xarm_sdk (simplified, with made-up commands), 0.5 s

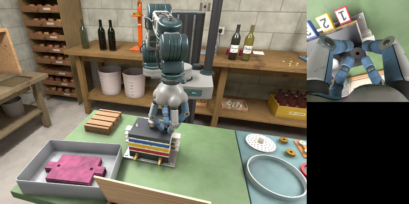R 594 15 138, 0 0 -100, 91 42 0, 30, tips 0 -25 158, 24 0 158, 0 24 157, -24 0 158. Base. Camera 1117 76 510, -86 -19 -48, -22 98 1
arm.set_servo_cartesian([593.6, 14.6, 138.4, 179.8, 0.2, 114.8])
arm.set_gripper_position(156)
arm.move_thumb(0.0, -24.7, 157.6)
arm.move_index(24.4, 0.0, 157.6)
arm.move_middle(0.0, 23.8, 157.2)
arm.move_ring(-23.9, 0.0, 157.7)
base.move(0.0, 0.0, 0.0)

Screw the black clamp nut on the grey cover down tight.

arm.set_servo_cartesian([593.6, 14.6, 162.9, 179.9, 0.2, 114.8])
arm.set_gripper_position(175)
arm.move_thumb(0.0, -26.5, 157.7)
arm.move_index(26.3, 0.0, 157.6)
arm.move_middle(0.0, 25.6, 157.3)
arm.move_ring(-26.6, 0.0, 157.7)
